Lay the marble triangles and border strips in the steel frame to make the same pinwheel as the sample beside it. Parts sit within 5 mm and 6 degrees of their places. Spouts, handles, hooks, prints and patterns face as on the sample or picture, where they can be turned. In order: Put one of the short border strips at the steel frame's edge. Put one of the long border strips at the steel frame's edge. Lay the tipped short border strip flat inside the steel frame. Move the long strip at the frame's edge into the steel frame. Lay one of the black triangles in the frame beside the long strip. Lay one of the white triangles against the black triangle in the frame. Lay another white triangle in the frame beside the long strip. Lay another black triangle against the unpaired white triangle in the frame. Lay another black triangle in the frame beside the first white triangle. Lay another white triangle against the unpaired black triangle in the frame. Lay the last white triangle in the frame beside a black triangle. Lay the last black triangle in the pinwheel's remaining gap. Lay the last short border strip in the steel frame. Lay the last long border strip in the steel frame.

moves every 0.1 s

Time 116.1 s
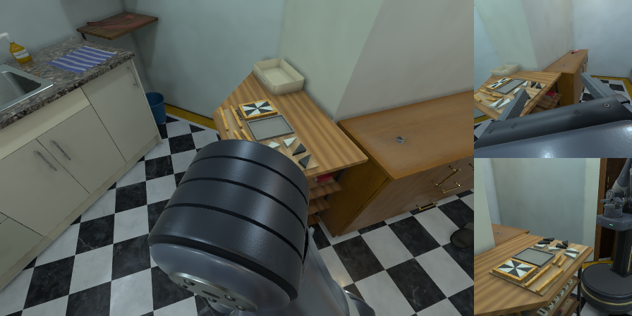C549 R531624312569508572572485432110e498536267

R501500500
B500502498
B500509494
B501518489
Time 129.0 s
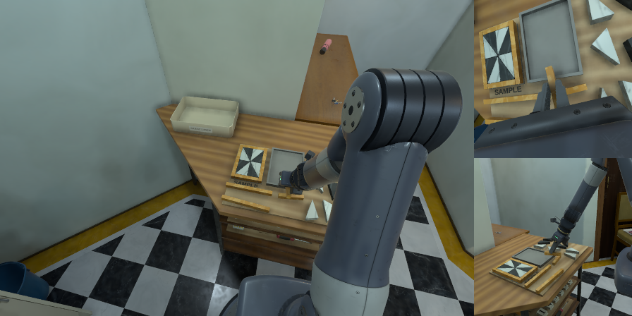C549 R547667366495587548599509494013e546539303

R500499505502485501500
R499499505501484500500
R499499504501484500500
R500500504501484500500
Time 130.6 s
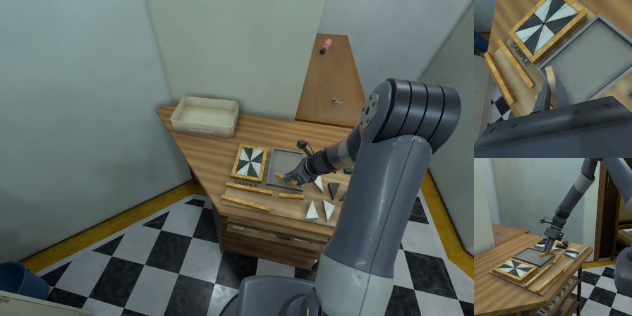C549 R546669373454585527557504582013e559548313

R499500500503482501500
R499500500503482501500
R499500499503483501500
R499500499502490501500
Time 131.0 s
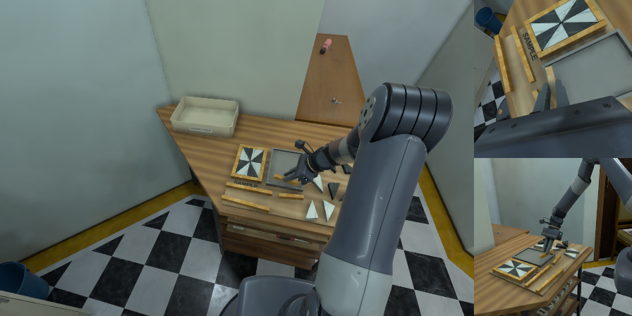C549 R545669373447583518533501594013e561551316

R500500499
hold
R500499499500500500500
R500499499500499500500
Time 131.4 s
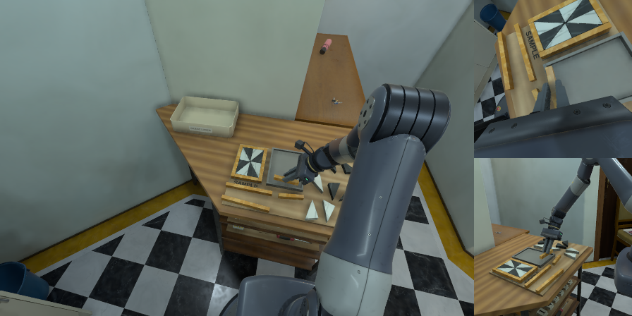C549 R545669373446583516530500595013e561552316

R500499499501494501500
R500500499502491501500
R500500499501493501500
hold
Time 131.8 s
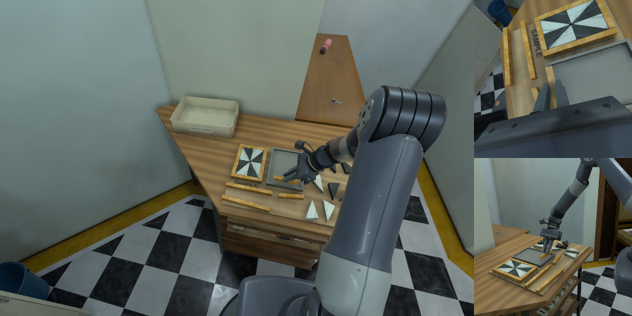C549 R545669373444582512521499598013e562553317

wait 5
R499499499
hold
hold
hold
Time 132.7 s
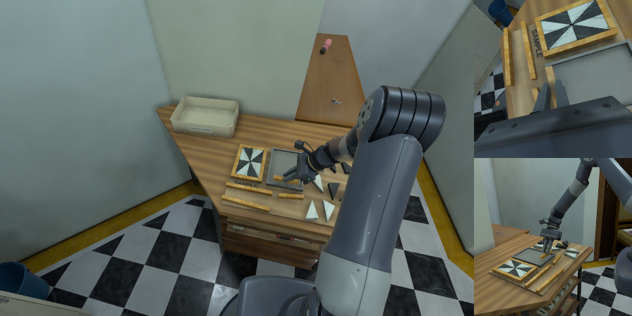C549 R545669373444582512521500598013e562553317

R501504499501500500500
R502509499
R502513499
R501514499
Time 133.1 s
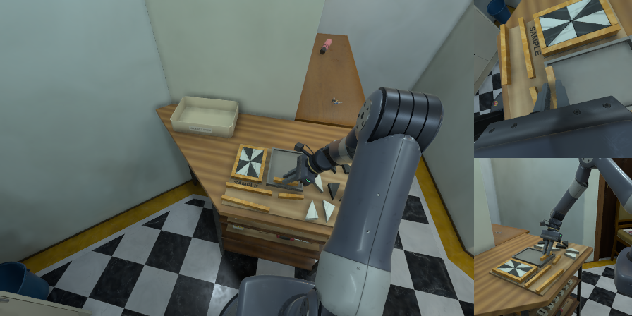C549 R545672373444582513521499598013e563556319

R500510498
R500506497
R499507497500500499500
R499507496500500499510
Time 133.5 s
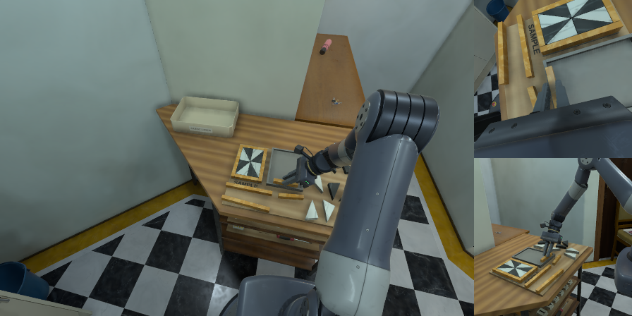C549 R545675373444581514521498598013e563557320

R499507496499500499505
hold
hold
hold
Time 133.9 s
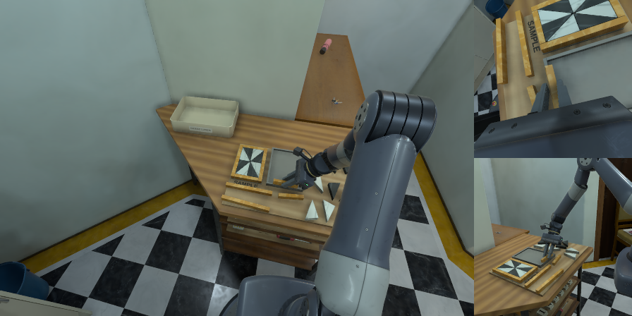C549 R545677372444582513521499598018e563557321

hold
hold
R500493499
R499486499501500500507
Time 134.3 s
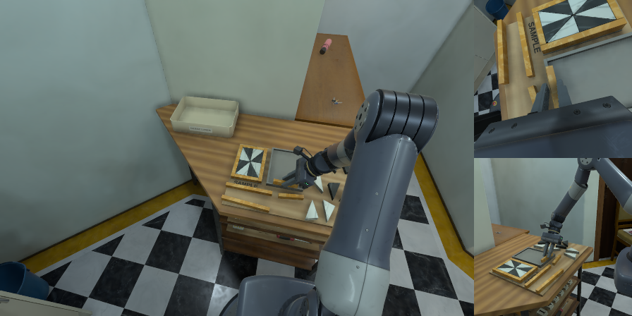C549 R545675372444582513521499598019e563557320

R495483498
R488484498500500501500
R476487497500500502500
R465490495
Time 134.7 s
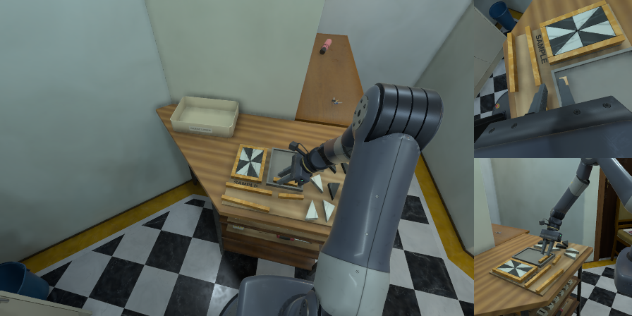C549 R537669371443581514521498598025e559552317

R455495494500500502500
R450498494
R451502494501500502500
R455505494501500502500
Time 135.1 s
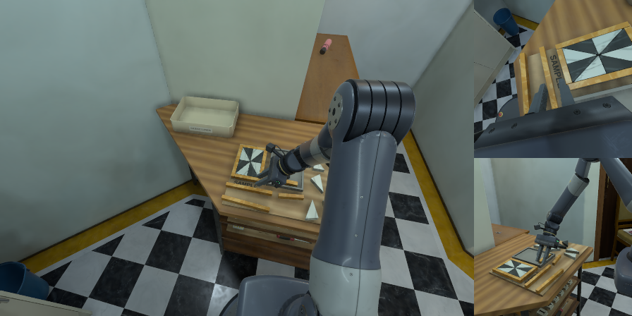C549 R516669369441580514521498598025e548550317

R468508495500501502500
R481509497
R492506498501500501500
hold
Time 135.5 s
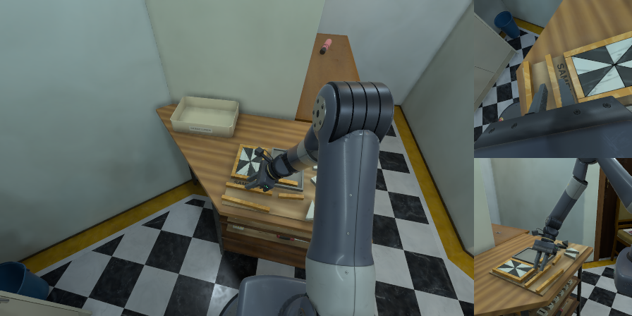C549 R508672368440579515522498598025e543551319

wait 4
R501499500
hold
hold
hold
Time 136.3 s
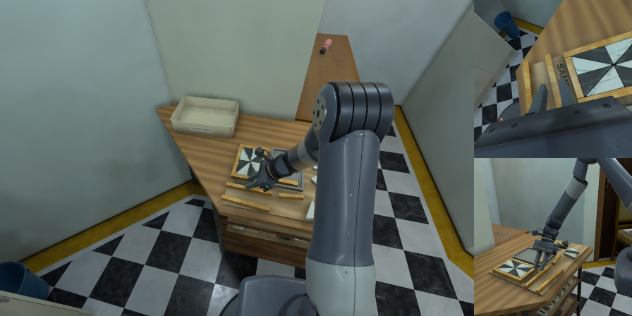C549 R509672368440578515521498598025e543551319

R501506500
R500513500499500501500
R500514499
R500511499
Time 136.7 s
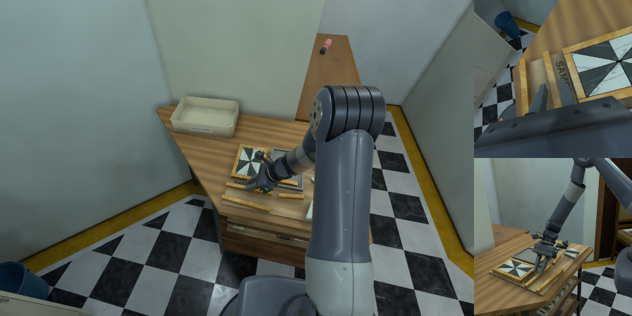C549 R509677368439578514521499598025e543555322

R501507499
hold
R500500499
R500500499500500500481
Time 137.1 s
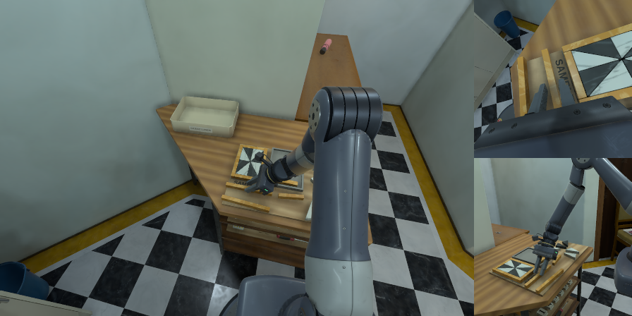C549 R509678368439578514521499598025e543556323

hold
hold
hold
hold
hold
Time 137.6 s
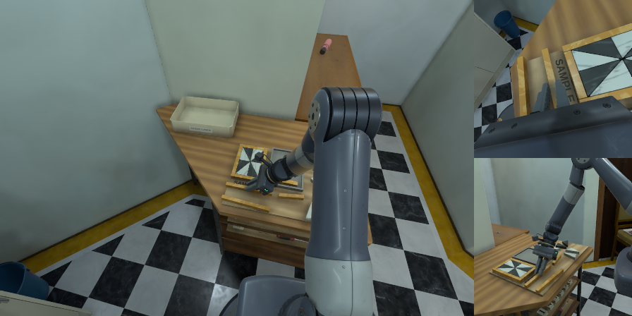C549 R509678368439578514521499598014e543556323

R501492499
R501485499501501500500
R502479501501504499500
R503478502501508498500
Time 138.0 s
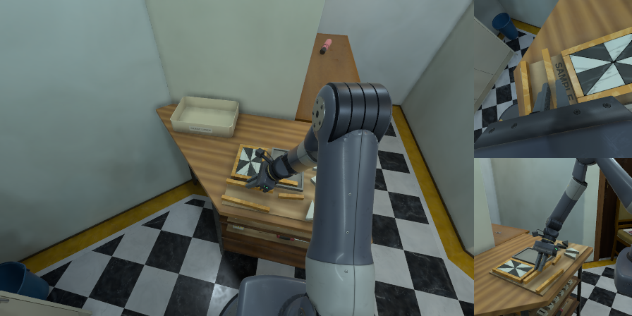C549 R509672369441579517526498597014e543552320

R505480505501512497500
R507486507500516497500
R510491510499518497500
R512494512499518497500
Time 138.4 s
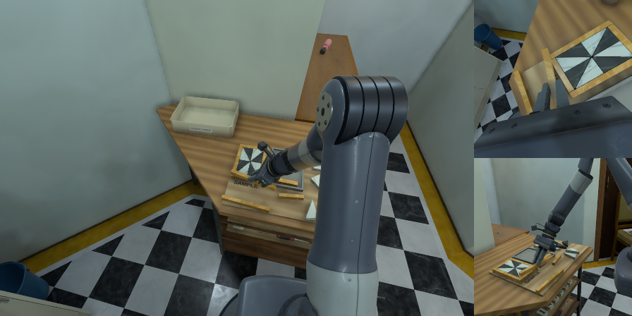C549 R513667373450581530548497588014e541546313

R513495514499518498500
R514496514499519499500
R514497514500519499500
R514497514501519499500
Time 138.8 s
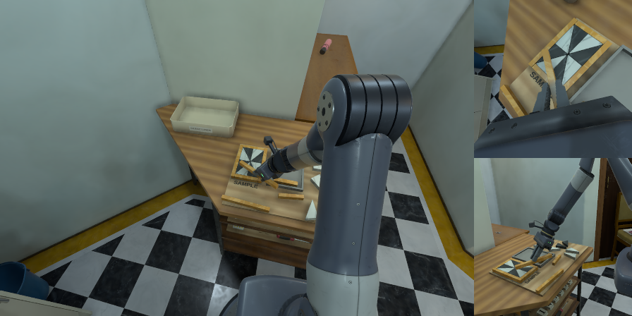C549 R518666379462582542570497571014e541545311

R515498514501519499500
R515498514500519500500
R514499514500519500500
R514499513501518500500
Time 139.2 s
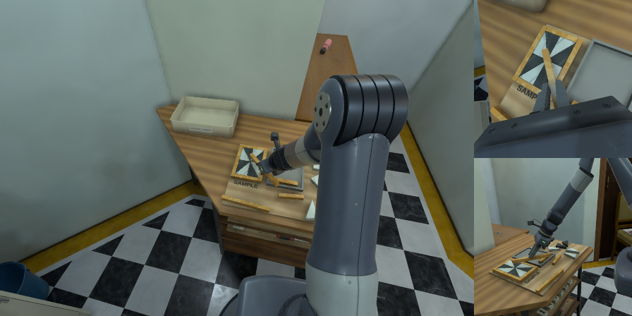C549 R524665386475582551588496548014e540545311

R514500514502518501500
R515500514502519501500
R515501513501519501500
R515501513501519501500
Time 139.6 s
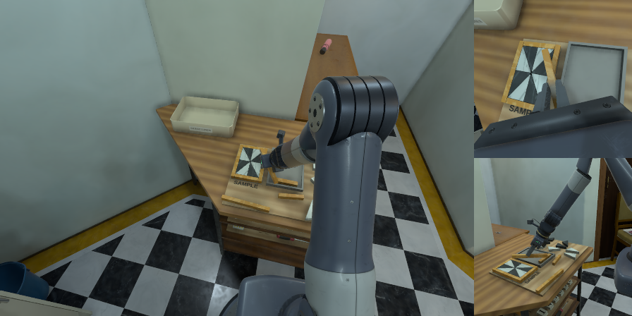C549 R530666391488581557597497525014e539546313

R514502512502518501500
R513503510502518501500
R511502509503518501500
R509502507503518501500
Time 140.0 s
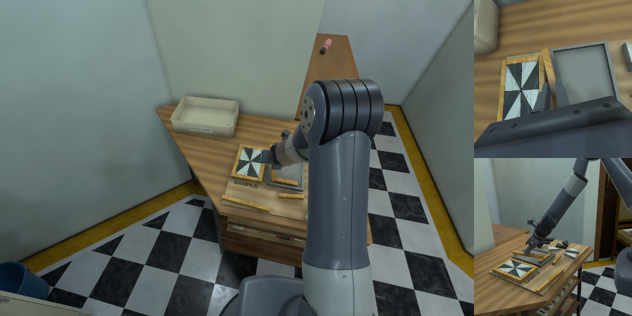C549 R536668397505579561600499494014e536549316

R506503504503515501500
R504503502502512501500
R503501500501507501500
hold
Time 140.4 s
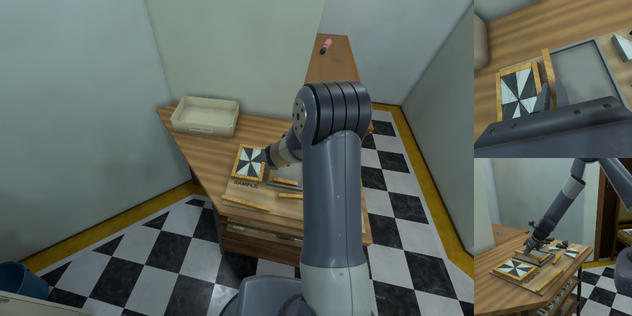C549 R537669398512578562598501479014e534551318

hold
hold
R502500504501500499500
R503500509
R505501515502500500500
